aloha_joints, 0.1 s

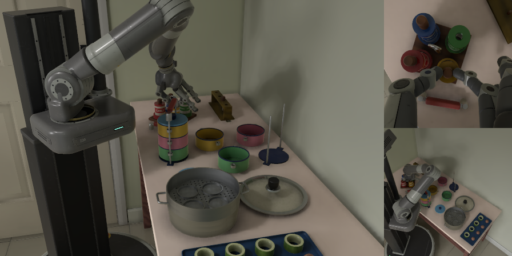R joints -43 53 73 125 108 -47 -29, -74 511 105, -18 33 -93, 87 49 0, 19, tips 0 -22 175, 30 101 174, 0 20 177, -30 108 170. Torso joints 732. Base. Camera 1144 -460 707, -68 60 -43, 66 75 -1
[-0.743, 0.928, 1.269, 2.186, 1.877, -0.828, -0.512, 0.12, 0.000, -0.022, 0.175, 0.030, 0.101, 0.174, 0.000, 0.020, 0.177, -0.030, 0.108, 0.170, 0.732, 0.000, 0.000, 0.000]

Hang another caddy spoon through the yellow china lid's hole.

[-0.742, 0.928, 1.270, 2.186, 1.878, -0.828, -0.512, 0.16, 0.000, -0.027, 0.175, 0.030, 0.100, 0.175, 0.000, 0.023, 0.177, -0.030, 0.106, 0.172, 0.732, 0.000, 0.000, 0.000]
